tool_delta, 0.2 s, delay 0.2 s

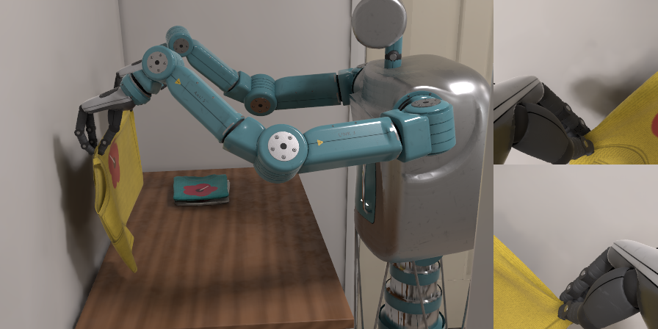R -333 321 1485, -26 96 -1, -96 -26 -5, 0, tips 15 36 125, 22 50 126, 6 50 126. L -317 321 1098, -26 97 -1, 96 26 4, 0, tips 15 -36 125, 21 -50 125, 5 -52 126. Base. Camera 683, -1 32 95, 100 3 0

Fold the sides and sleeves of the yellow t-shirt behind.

R500500500t504531486i497479490m500490494 L500500500t504467485i497520490m500510494 B500500500
